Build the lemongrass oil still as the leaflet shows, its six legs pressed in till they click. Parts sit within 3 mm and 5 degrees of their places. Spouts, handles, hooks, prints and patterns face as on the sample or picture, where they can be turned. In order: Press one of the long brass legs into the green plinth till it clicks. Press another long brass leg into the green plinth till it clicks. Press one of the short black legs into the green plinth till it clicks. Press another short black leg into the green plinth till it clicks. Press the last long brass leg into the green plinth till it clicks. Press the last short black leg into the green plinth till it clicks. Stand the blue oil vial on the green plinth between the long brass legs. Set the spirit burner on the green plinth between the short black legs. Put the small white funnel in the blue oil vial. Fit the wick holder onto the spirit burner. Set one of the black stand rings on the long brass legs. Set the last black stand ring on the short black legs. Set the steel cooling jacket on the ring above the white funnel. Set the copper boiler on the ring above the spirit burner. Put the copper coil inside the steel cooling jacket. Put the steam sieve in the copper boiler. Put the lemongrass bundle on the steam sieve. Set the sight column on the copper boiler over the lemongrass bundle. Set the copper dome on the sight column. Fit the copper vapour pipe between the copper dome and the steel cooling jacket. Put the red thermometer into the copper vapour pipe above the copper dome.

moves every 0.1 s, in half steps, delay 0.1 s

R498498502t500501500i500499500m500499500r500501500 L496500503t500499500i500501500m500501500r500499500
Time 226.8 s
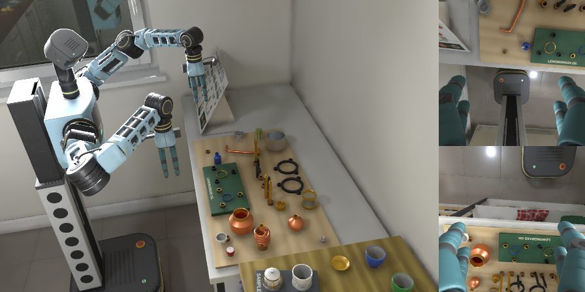C534 R441706539500600500477500597111t519434631i519566631m481566631r481434631e395671481 L463687626500600500523500403112t519566631i519434631m481434631r481566631e396647661

R504492497500498498500t500512500i500488500m500488500r500512500 L489500508500498500500t500495500i500505500m500505500r500495500
R513480492497494496500 L478500517500494500500t500495500r500495500
R526466484497486492500t500511499i500489499m500489499r500511499e511496506 L462500532498486502500t500495500i500505500m500505500r500495500
R537454478493476491500t500511499i500490499m500490499r500510499e516490510 L448504544499474504500t500499500i500501500m500501500r500499500
R549446475490468489500t500512500i500489500m500489500r500511500e520484515 L439506553497464507500t500491502i500514503m500514503r500486503
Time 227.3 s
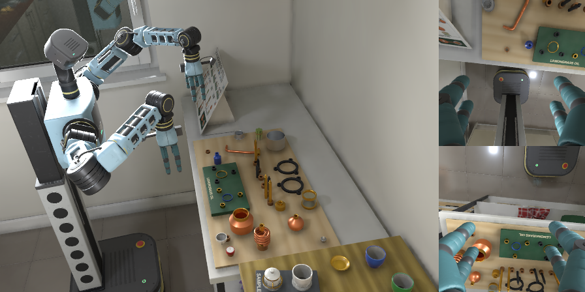C534 R444703537502600499473501596088t519448631i519553631m481553631r481447631e395670482 L460688629499600500527500404104t519560631i519440631m481440631r481560631e395645665

R559442473486462486500t500513500i500488500m500488500r500512500e521472519 L434510558495456509500t500499500i500501500m500501500r500499500
R565444476484458486500t500513500i500488500m500488500r500512500 L430510561496452511500t500492501i500513502m500513502r500487502
R572448479480456487500t500512500i500488500m500488500r500512500 L428512561494450511500t500502499i500497499m500497499r500503499
R577454485478454489500t500512500i500488500m500488500r500512500 L428514561494448511500t500494501i500509501m500509501r500491501
R581460490476454491500t500512500i500488500m500488500r500512500 L430516561493448509500t500504499i500494498m500494498r500506498
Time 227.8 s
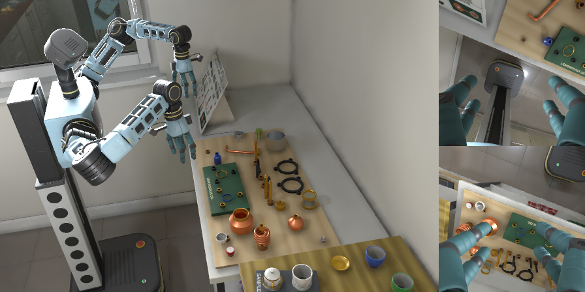C534 R455694532510599493451511586055t519466631i519538631m481538631r481462631e399665485 L449689639495600497552500415090t519554632i519448633m481448633r481552633e385640680

R583472498475454494500t500511500i500488500m500488500r500512500 L430516561493448509500
R586484506473456496500t500505500i500489500m500489500r500511500 L430516561493448509500e435498566
R585498516473456496500t500503500i500495500m500495500r500505500 L430518561491448509500e436510570
R582510524471456498500 L430518561491448507500e434522576
R577522529472456500500t500506499i500493498m500493498r500507498 L430518561491450507500e435538582
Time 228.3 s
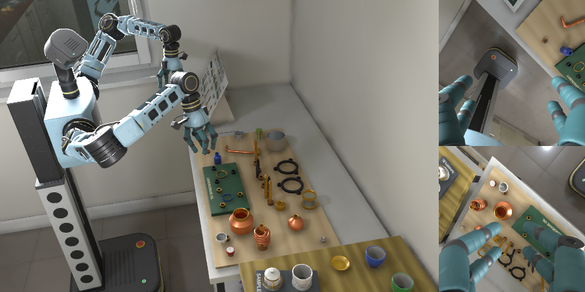C534 R474689532518596480426527562026t519479631i519522631m481522631r481478631e407658494 L434693652492599488581499441099t519558631i519443631m481443631r481557631e373640695

R574530534472456502500t500501500i500498500m500498500r500502500 L430520561491450507500e436554584
R568538536472456502500t500499500 L430520561491450505500e434566585
R562544539472456504500 L430520561491448505500e427568578
R556548540473456506500 L430520561490448503500e421574570
R553552541473456506500 L428522561490448503500e418582563
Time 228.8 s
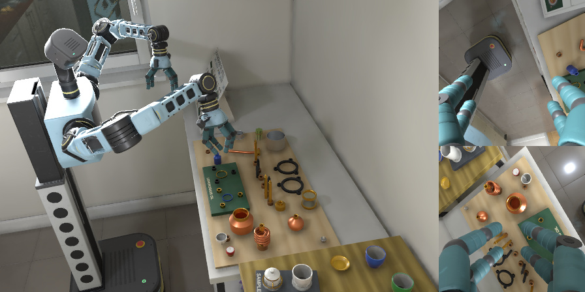C534 R489695538523592468411533531023t519480631i519520631m481520631r481480631e416655506 L420697663495598479596499473099t519558631i519443631m481443631r481557631e359650712

R550554539475456508500 L430522561490448503500e415588555
R546556538475456508500 L430522559490450501500e416600547
R544558538477454509500 L430522559490450501500e416606537
R542558536477454509500 L430524559490448501500
R540558537479454511500 L432524557490450501500
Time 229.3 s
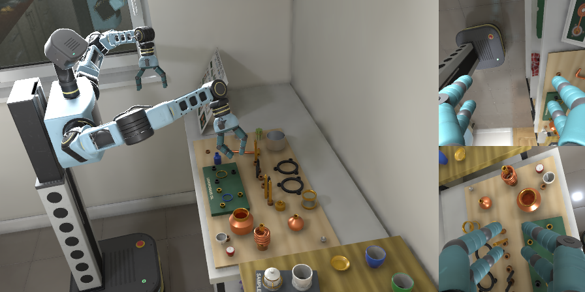C534 R499706546528587460404529497023t519480631i519520631m481520631r481480631e424657518 L407702675503596471600499508099t519558631i519443631m481443631r481557631e341668723

R539558535479454511500 L435522554492452499500
R537560533482454513500 L443520549494460499500
R537560531482452513500 L452518542496470501500
R537560529484452513500 L466514529
R536560527486452512500
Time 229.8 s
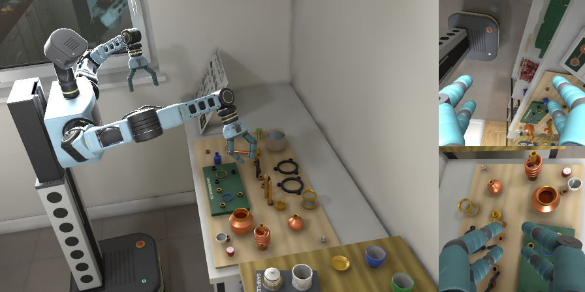C534 R507718553533584458408518464023t519480631i519520631m481520631r481480631e430662527 L396706685513594468593499536099t519558631i519443631m481443631r481557631e326690724

R536560523488452514500 L489502508500496502500
R535558521490452516500
R535558517492454515500
R534556513494456513500
R533552507498462510500
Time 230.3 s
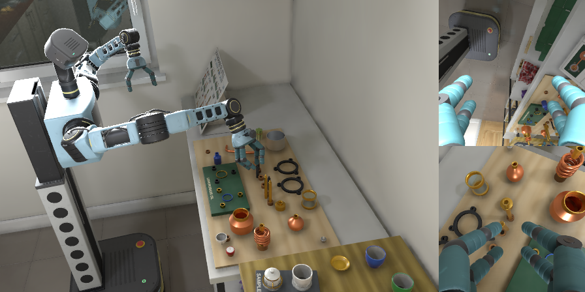C534 R515729558537585462423504436023t519480631i519520631m481520631r481480631e433669533 L394707687513594468592500538099t519558631i519443631m481443631r481557631e323693724

R531544502499472508500
R524532496501482504500
R514518496500490502500
hold
hold
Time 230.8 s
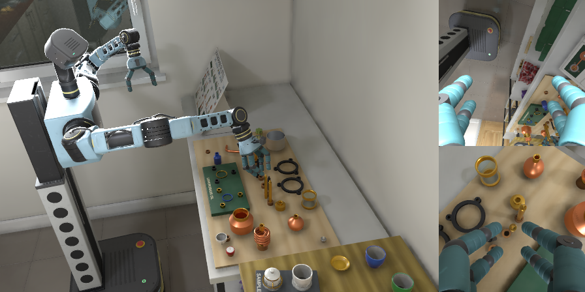C534 R520737559538587467434500425023t519480631i519520631m481520631r481480631e435675536 L394707687513594468592500538099t519558631i519443631m481443631r481557631e323693724

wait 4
L497498496
R495498497
hold
hold
R498498498
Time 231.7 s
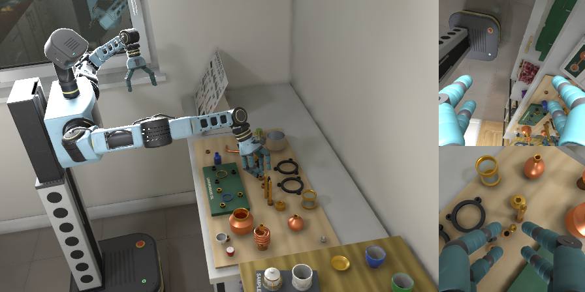C534 R520737558538586468435500424023t519480631i519520631m481520631r481480631e435675536 L394706687513594468592500538099t519558631i519443631m481443631r481557631e323693724

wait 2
R498500498
R497506496
R499516494
R499528494
R499536496
R498536498
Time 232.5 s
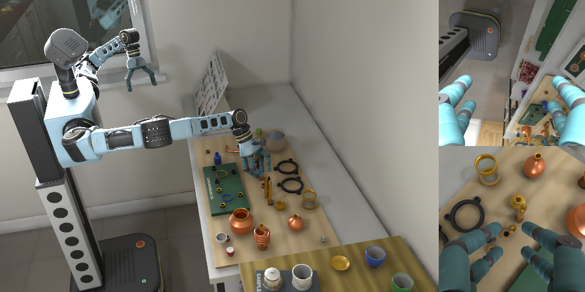C534 R520739558538586468435500424023t519480631i519520631m481520631r481480631e435676536 L394706687513594468592500538099t519558631i519443631m481443631r481557631e323693724

R498530498
R498524498
R498520498
hold
hold
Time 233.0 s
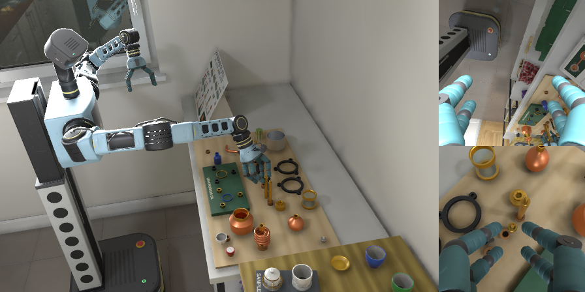C534 R520745558538587467435500424023t519480631i519520631m481520631r481480631e435679537 L394706687513594468592500538099t519558631i519443631m481443631r481557631e323693724

hold
hold
Rt500505500i500495500m500495500r500505500
hold
Rt500505500i500495500m500495500r500505500
Rt500505500i500495500m500495500r500505500
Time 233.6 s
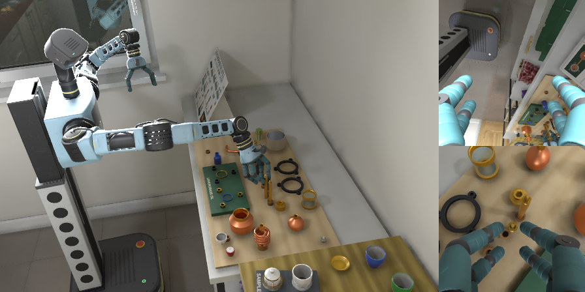C534 R520746558538587468435500424016t519484631i519517631m481517631r481483631e435680537 L394706687513594468592500538099t519558631i519443631m481443631r481557631e323693724

Rt500505500i500495500m500495500r500505500
Rt500505500i500495500m500495500r500505500
Rt500499500i500499500m500495500r500505500
Rt500499500m500495500r500505500
Rm500495500r500505500
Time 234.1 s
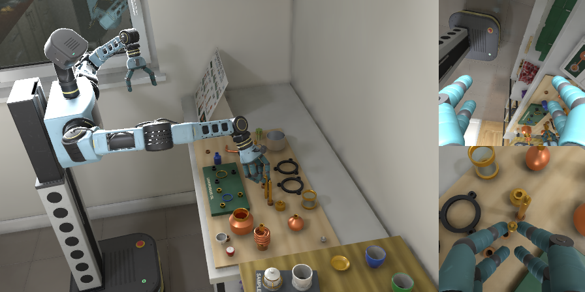C534 R520746558538586467435500424008t519488631i519513632m481510631r481490631e435679537 L394706687513594468592500538099t519558631i519443631m481443631r481557631e323693724

Rt500508497i500489495m500491496r500509496
Rt500520490i500471484m500475484r500525484
Rt500529482i500459470m500463469r500537469
R497496496t500530480i500457465m500461465r500539465
R498482498
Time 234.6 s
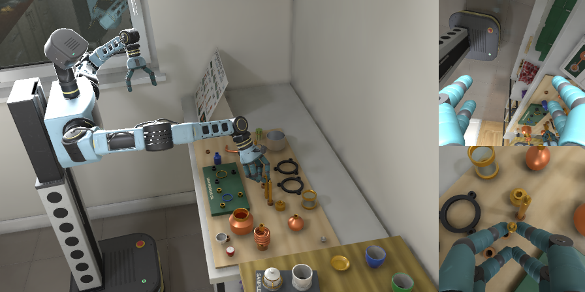C534 R520746558538587468435500424004t519490630i519511631m481505630r481495630e435680537 L394707686513594468592500538099t519558631i519443631m481443631r481557631e323693724

R496468499m500462466r500538466
R490452499t500528482e495470495
R478444499
R449448499
R417458498
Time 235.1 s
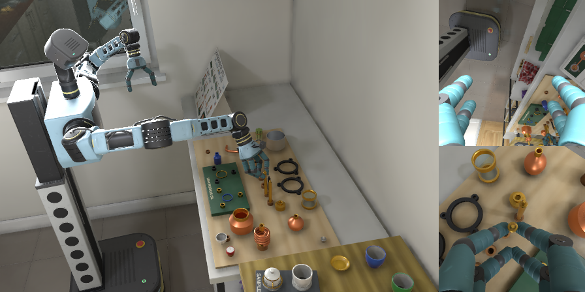C534 R519740558538586468435500424003t519491630i519511631m481505630r481495630e435675535 L394707686513594468592500538099t519558631i519443631m481443631r481557631e323693724

R393476500
R383494499
R399508499e481492442
R425514501e490506461
R456514500
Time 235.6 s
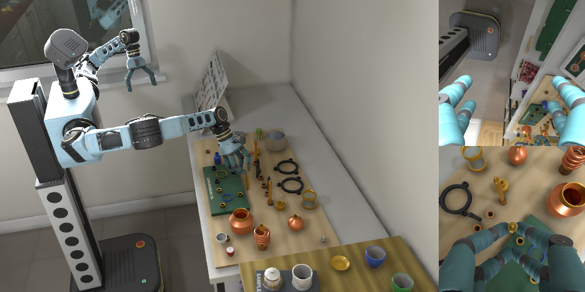C534 R501736558539586468435501424003t519491630i519511631m481505630r481495630e430667522 L394706686513594468592500538099t519558631i519443631m481443631r481557631e324693724

R478508499
hold
hold
hold
hold
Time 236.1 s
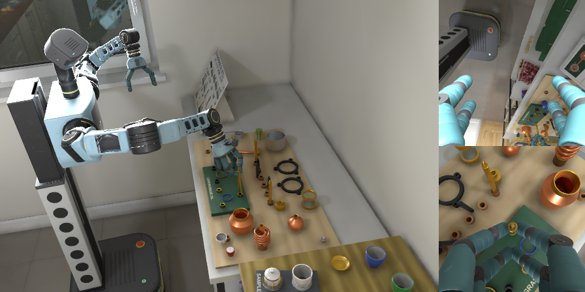C534 R495737559538586468435500424003t519491630i519511631m481505630r481495630e429668518 L394707686513594468592500538099t519558631i519443631m481443631r481557631e323693724

R500500498496502503500
R500502500492502503500
R500504500i500457464
R498506500
R498508498
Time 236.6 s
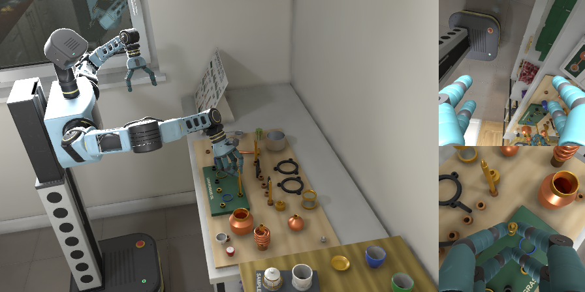C534 R496738559537586465434497425003t519491630i519511631m481505630r481495630e430668520 L394707687513594468592500538099t519558631i519443631m481443631r481557631e323693724

R498510498
R498512498
R498514498
R498514498
R498514498
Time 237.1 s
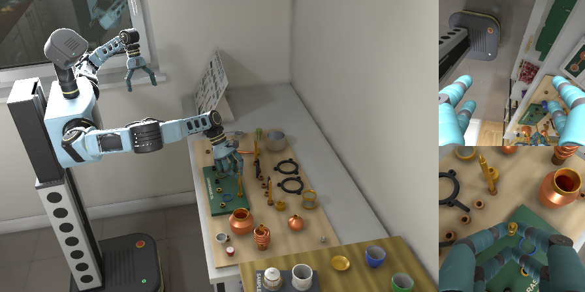C534 R496740559537586464434497425003t519491630i519511631m481505630r481495630e430669521 L394706686513594468592500538099t519558631i519443631m481443631r481557631e324693724

R498514498
R498514498
R498514498
R498518498
R498520498
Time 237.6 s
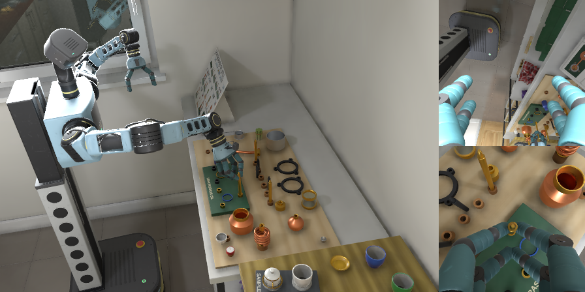C534 R496742559537586464434497425003t519491629i519511631m481505630r481495630e431670521 L394706687513594468592500538099t519558631i519443631m481443631r481557631e324693724

R497524496
hold
hold
R499516496
R499508496
R499502496
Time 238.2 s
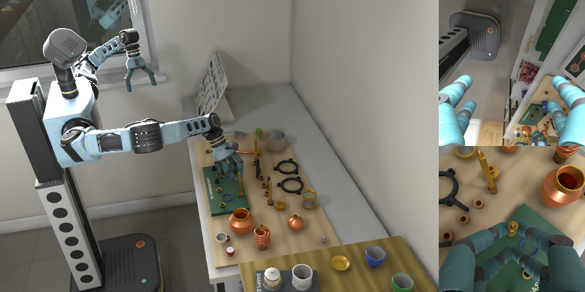C534 R495743559538585463434497425003t519491629i519511631m481505630r481495630e431670522 L393707687513594468592500538099t519558631i519443631m481443631r481557631e324693724

R497496496
R497494496
R497494496
hold
hold
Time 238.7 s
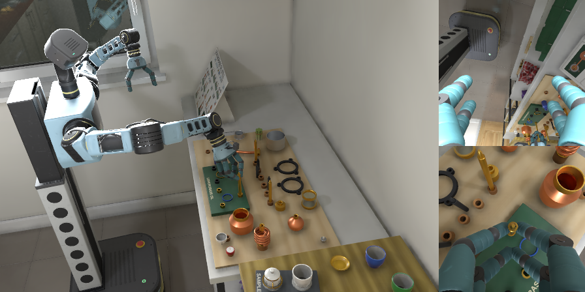C534 R496742559537586464434497425003t519491629i519511631m481505630r481495630e430670521 L394707687513594468592500538099t519558631i519443631m481443631r481557631e324693724

hold
Rt500515492i500474486m500478486r500522486
Rt500501500i500501500m500501500r500501500
Rt500498500i500502500m500502500r500498500
Rt500496500i500504500m500504500r500496500
R498498498t500492500i500507499m500510500r500489500
Rt500490500m500511500r500489500
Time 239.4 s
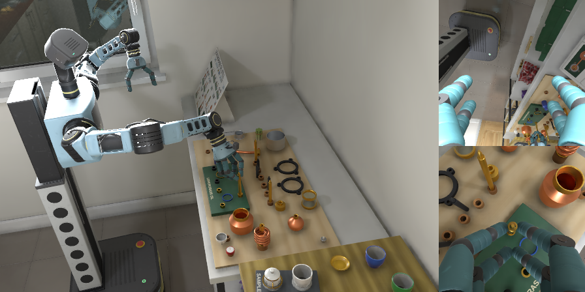C534 R495742559537586464434497425010t519488630i519514631m481508630r481493630e430670521 L394706687513594468592500538099t519558631i519443631m481443631r481557631e323693724

Rt500495501i500504500r500491501
hold
Rm500503500r500497500
Rm500502501r500498500
R498492498
R498478498
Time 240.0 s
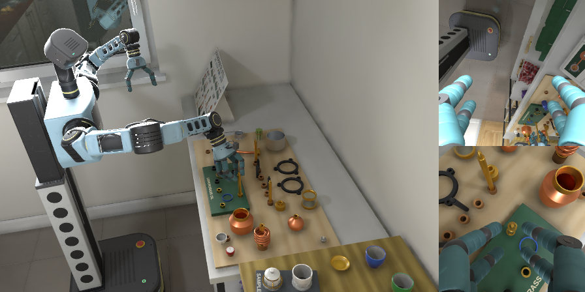C534 R495742559537586464434497425023t519480631i519520631m481519631r481481631e430670521 L394706686513594468592500538099t519558631i519443631m481443631r481557631e324693724

R500454498500498500500
R500428498502496502500
R509416493503488504500
R522420487505480505500
R543442477507470507500
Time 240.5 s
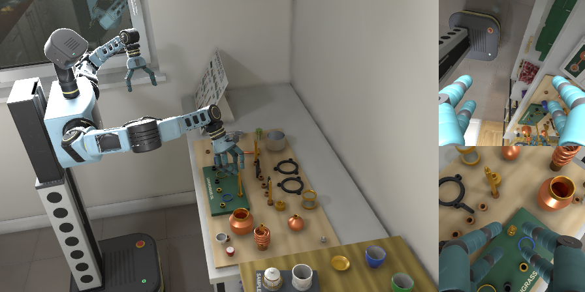C534 R496734559537586465435497424023t519480631i519520631m481520631r481480631e429666519 L394706687513594468592500538099t519558631i519443631m481443631r481557631e324693724

R566470468509462509500
R581498460510458511500
R589520457510456513500
R587534457510456511500
R579542462508456511500
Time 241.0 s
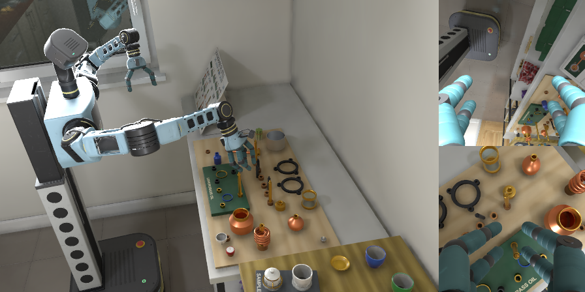C534 R508727553537591480457498410023t519480631i519520631m481520631r481480631e428668517 L394706686513594468592500538099t519558631i519443631m481443631r481557631e324693724

R564542468507462509500
R547540475505472505500
R530530483503482504500
hold
hold
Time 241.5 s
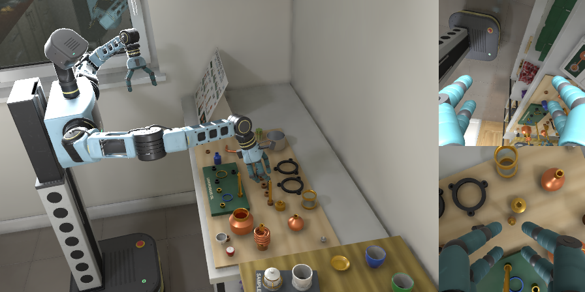C534 R521734548533594493479500402023t519480631i519520631m481520631r481480631e432676522 L394706686513594468592500538099t519558631i519443631m481443631r481557631e323693724

hold
R498500498
hold
hold
R498508498
R498518498500500498500
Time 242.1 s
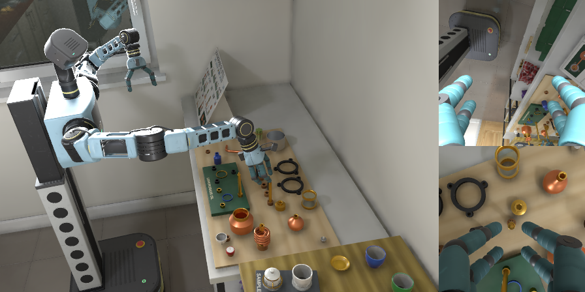C534 R522736547533594493481500402023t519480631i519520631m481520631r481480631e432677523 L394706686513594468592500538099t519558631i519443631m481443631r481557631e323693724

R498530498
R498538498
R498538500
R498532500
R498526500
